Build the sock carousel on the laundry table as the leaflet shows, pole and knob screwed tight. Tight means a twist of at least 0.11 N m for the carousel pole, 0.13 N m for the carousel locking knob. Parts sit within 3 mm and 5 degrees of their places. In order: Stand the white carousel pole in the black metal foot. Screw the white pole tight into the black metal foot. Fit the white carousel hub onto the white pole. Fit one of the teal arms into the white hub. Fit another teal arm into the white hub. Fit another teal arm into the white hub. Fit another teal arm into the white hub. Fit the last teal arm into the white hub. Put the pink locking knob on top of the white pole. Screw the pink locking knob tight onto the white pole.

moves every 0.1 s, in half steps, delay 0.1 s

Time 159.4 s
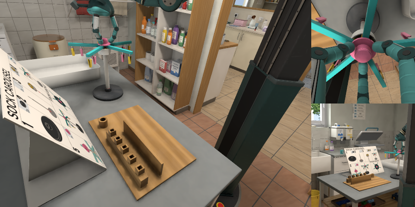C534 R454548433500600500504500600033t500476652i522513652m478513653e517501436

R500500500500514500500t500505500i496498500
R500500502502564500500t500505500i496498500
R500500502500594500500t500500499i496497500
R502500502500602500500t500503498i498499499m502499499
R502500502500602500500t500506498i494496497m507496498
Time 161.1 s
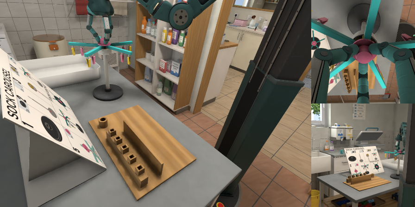C534 R453548433500600500600500508025t500482652i518510652m480512652e530519427

Rt500499500i501500500m499501500
Rt500499499i501501499
Rt500498499i501501499m498501499
Rt500498500i502501500m497502500
Rt500492500i505503500m495503500
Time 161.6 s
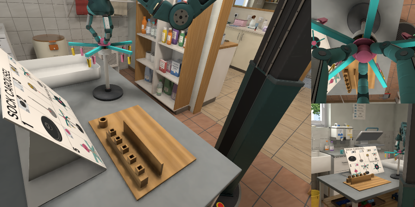C534 R454548433500600500600500508031t500479652i520512652m477513652e530519427

Rm497502501
Rt500495500m500500501
hold
hold
hold
hold
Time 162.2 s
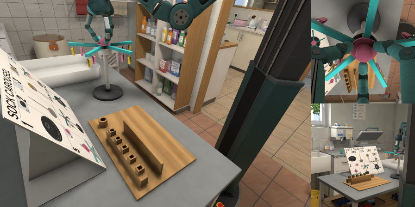C534 R454548433500600500600500508040t500472652i525514652m476514653e530519427

hold
R502498500
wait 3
R500500500500456498500
R500500502500412498500
R498500504500398500500
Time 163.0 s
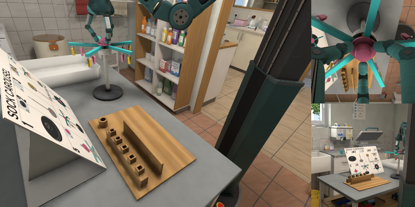C534 R454548433501600500595499530040t500472652i525514652m476514653e529517430

R498500502498396502500
R500498500498396502500
R500498500500396500500t500502500i498499500m503498500
R498500500500396500500t500504500i496498500m505497500
R498500500498404500500t500504500
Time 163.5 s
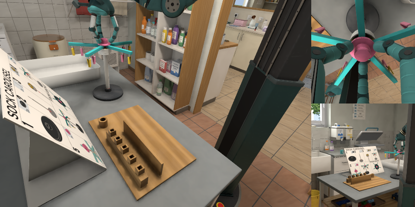C534 R454548433500600501527499596037t500473652i524514652m477513653e519505436

R500498500498440500500t500504500i496498500m505497499
R500498500500478500500t500504500i496498500m505497499
R500500500t500504500i496498500m501500500
R500500500500506500500t500499500i496498500
R498502500500544500500i498499500
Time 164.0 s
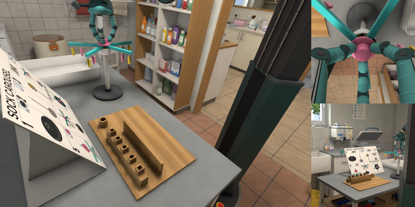C534 R454548433500600500490500600028t500478653i519511652m481511653e516499436

R498502502500584500500t500504498i496498498m506496497
R502500500500602500500t500509497i492495496m511494495
R502500498500604500500t500511496i489494494m514492493
R500498498500604500500t500508497i494497497m509495496
R500498498502604500500t500508497i493496496m510494495
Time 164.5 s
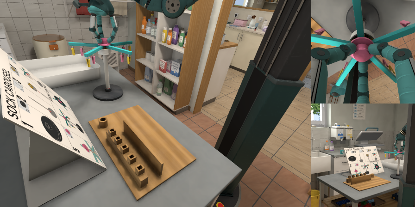C534 R454548433501600500566500575024t500479652i516509652m482510652e526514433

R500500498502606500500t500509497i491495496m511494495
R498500498500600500500i490494495m512493495
R498500498500562502500t500510496
Rt500508496m513493494
Ri489494495m513493494
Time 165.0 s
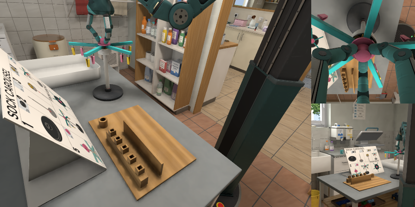C534 R454548433500600500600500508024t500480652i517510652m482511653e530519427

R498500500
hold
R500500500500502500500
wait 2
Rt500504499i494497498m507497498
Rt500501500i499500500m501500500
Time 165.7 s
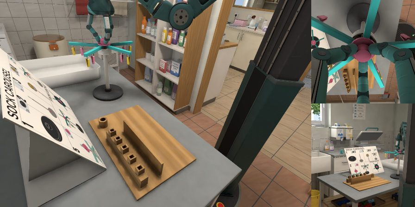C534 R454548433500600500600500509024t500480652i517510652m482511653e530519427

Rt500499500i501500500m499500500
Rt500499500i501501500m499501500
Rt500498499i502501499m498501499
Rt500497499i502501499m498501499
Rt500495500i505503500m495503499
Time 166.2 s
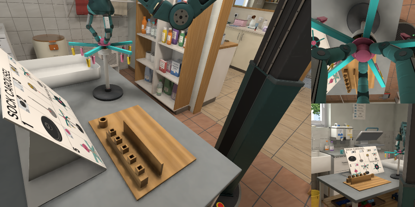C534 R454548433500600500600500508029t500478652i519511652m479512653e530519427

Rm496502500
Rt500497501
hold
hold
hold
R500494500500498500500t500494500i505503500m495503500
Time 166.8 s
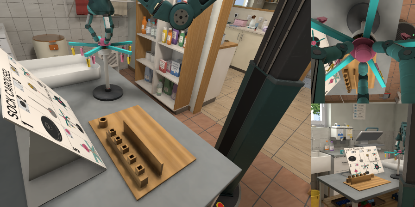C534 R454548433500600500600500508039t500472653i524514652m475514652e530519427

R500488500500496500500t500489500i510506500m491505500
R500478500500492500500
R502470500500488500500
R512462498502484502500
R524456497502478506500
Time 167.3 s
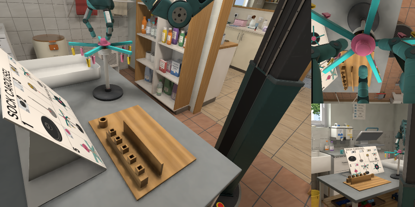C534 R455541433499600500599501517060t500461653i533519652m467519652e529518428

R540456495504476510500
R554458496504476512500
R568462494504474516500
R576468492505474518500
R578472492507474518500
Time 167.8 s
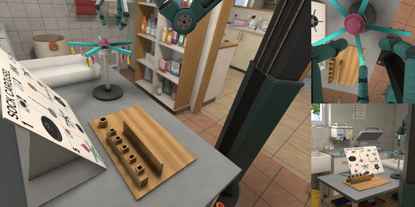C534 R470530431484599503590513540061t500461653i534519652m466519652e538525429

R574474492506476516500
R562478494504480514500
R548484495504484510500
R532488497502490506500
R518494499500494504500
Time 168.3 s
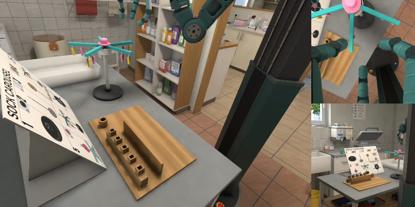C534 R485524430471596504580522556061t500461653i534519652m466519652e547531430

R508498500
hold
hold
hold
hold
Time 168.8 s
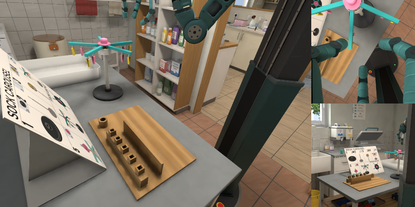C534 R486524430470595503579523557061t500461653i534519652m466519652e548531430

hold
hold
hold
hold
hold
